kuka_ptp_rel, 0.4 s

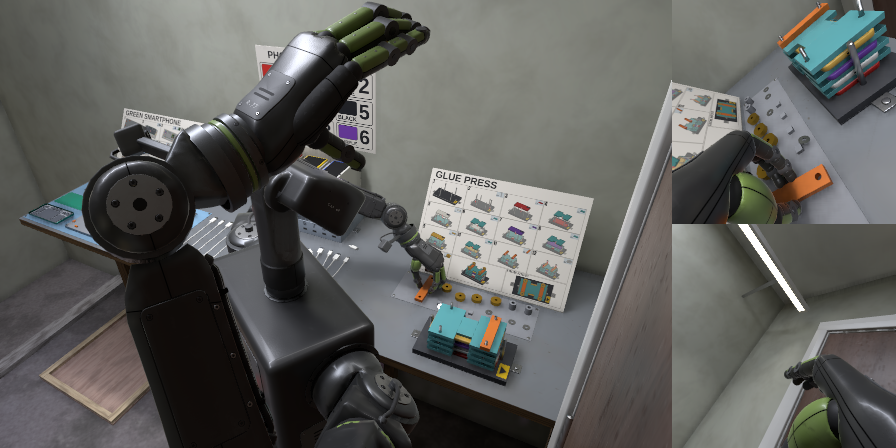R joints 51 140 51 91 -55 73 -140, 56 -198 771, 91 15 -39, 39 4 92, 96, tips 15 -12 123, 21 106 124, 4 106 125, -13 107 122, -28 104 102. L joints 92 56 -117 92 117 -31 -40, 504 236 22, 1 -2 -100, -54 84 -2, 18, tips 15 -29 125, 24 -61 126, 7 -63 125, -10 -40 59, -21 -40 54. Torso joints 444. Base. Camera -173 -555 920, 38 74 -55, 87 -49 -4

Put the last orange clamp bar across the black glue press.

R: PTP_REL {A1 -0.16, A2 0.11, A3 0.01, A4 -0.28, A5 0.01, A6 0.00, A7 -0.15}
L: PTP_REL {A1 10.75, A2 0.79, A3 -1.30, A4 5.66, A5 -3.31, A6 -6.65, A7 9.94}
L: GRIP(2.7)
L: SET_middle({middle_x -0.7, middle_y 1.6, middle_z -0.8})
L: SET_ring({ring_x 0.0, ring_y -1.0, ring_z -0.2})
L: SET_little({little_x -0.5, little_y -1.2, little_z -1.0})
SET_torso({t1 -1.2})
